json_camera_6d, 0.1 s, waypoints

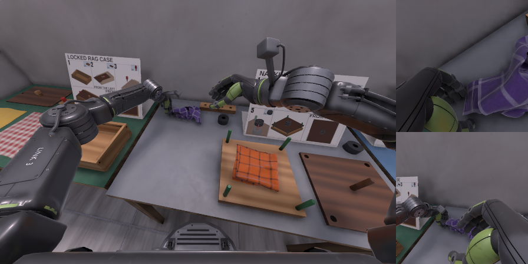R 48 -101 404, -75 33 57, 10 -79 60, 40, tips 15 19 124, 21 74 126, 4 74 125, -13 75 122, -28 77 110. L -170 -123 761, 0 67 74, -4 74 -67, 38, tips 15 -20 124, 21 -73 125, 4 -73 125, -12 -74 122, -28 -76 109. Base. Head 0 48. Camera 503, 0 -67 -74
{"right": {"position": [0.048, -0.101, 0.404], "rotation": [-0.649, -0.508, -0.566, 0.101, -0.795, 0.598], "gripper": 0.040, "thumb": [0.015, 0.019, 0.124], "index": [0.021, 0.074, 0.126], "middle": [0.004, 0.074, 0.125], "ring": [-0.013, 0.075, 0.122], "little": [-0.028, 0.077, 0.110]}, "left": {"position": [-0.170, -0.123, 0.761], "rotation": [0.999, 0.026, -0.025, -0.036, 0.739, -0.672], "gripper": 0.038, "thumb": [0.015, -0.020, 0.124], "index": [0.021, -0.073, 0.125], "middle": [0.004, -0.073, 0.125], "ring": [-0.012, -0.074, 0.122], "little": [-0.028, -0.076, 0.109]}, "base": [0.000, 0.000, 0.000], "head": [0.002, 0.836]}

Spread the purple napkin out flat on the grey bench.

{"right": {"position": [0.048, -0.100, 0.404], "rotation": [-0.648, -0.510, -0.566, 0.100, -0.794, 0.600], "gripper": 0.039, "thumb": [0.015, 0.019, 0.125], "index": [0.021, 0.074, 0.126], "middle": [0.004, 0.075, 0.125], "ring": [-0.013, 0.075, 0.122], "little": [-0.028, 0.077, 0.109]}, "left": {"position": [-0.170, -0.123, 0.760], "rotation": [0.999, 0.026, -0.024, -0.035, 0.740, -0.671], "gripper": 0.039, "thumb": [0.015, -0.019, 0.124], "index": [0.021, -0.073, 0.126], "middle": [0.004, -0.073, 0.125], "ring": [-0.012, -0.074, 0.122], "little": [-0.027, -0.076, 0.109]}, "base": [0.000, 0.000, 0.000], "head": [-0.003, 0.836]}
